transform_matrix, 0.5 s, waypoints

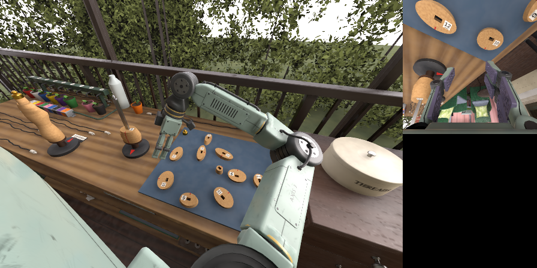R 448 360 132, -37 28 -89, -71 -71 7, 59. Base. Camera 228 44 505, 64 40 -66, 53 -85 0
matrix: 0.607 -0.706 -0.366 0.448 -0.650 -0.705 0.283 0.360 -0.458 0.066 -0.886 0.132; gripper: 0.059
base: 0.000 0.000 0.000

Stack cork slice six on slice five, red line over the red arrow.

matrix: 0.962 -0.059 -0.267 0.431 -0.077 -0.995 -0.058 0.316 -0.262 0.076 -0.962 0.125; gripper: 0.056
base: -0.001 0.000 0.000
